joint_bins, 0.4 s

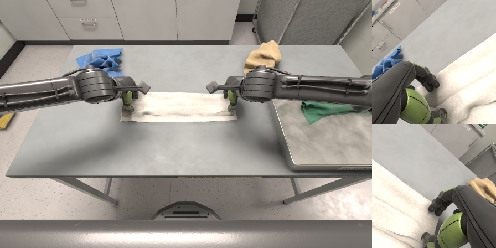R joints 81 46 -100 117 37 -70 84, 486 -149 838, 3 0 -100, 100 0 3, 40, tips 15 20 124, 24 74 125, 6 74 125, -10 40 66, -21 39 60. L joints 78 53 -96 118 38 -67 78, 484 186 837, 3 -1 -100, -100 0 -3, 40, tips 15 -20 124, 24 -74 125, 6 -74 125, -10 -41 66, -21 -39 59. Torso joints 373. Base. Head 0 58. Camera 90 0 1327, 53 0 -85, 0 -100 0

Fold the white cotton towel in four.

128 129 128 131 127 126 129 203 128 110 127 128 141 128 128 141 128 128 128 128 128 128 128 127 129 128 130 127 127 129 203 127 147 127 128 114 128 128 115 128 128 128 128 128 128 128 128 128 128 128 128 128
